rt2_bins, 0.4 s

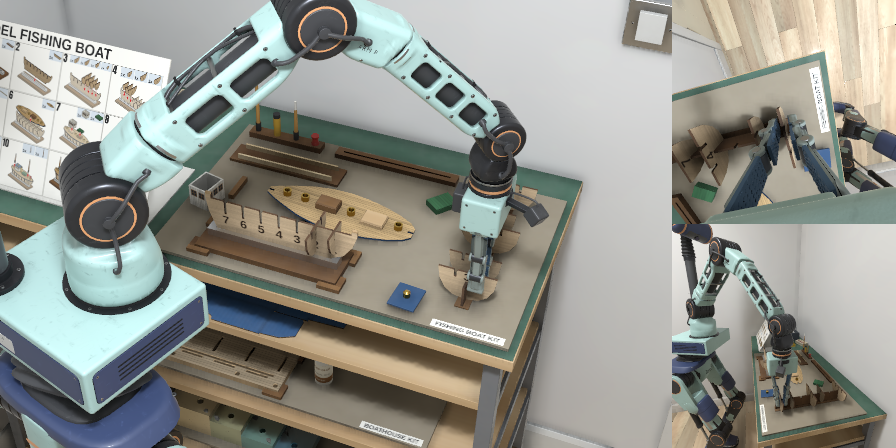R 489 -309 868, 0 0 -100, -95 -30 0, 16. Camera -630 -931 2017, 60 49 -64, 64 -77 0

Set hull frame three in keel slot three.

0 128 128 128 128 128 128 255
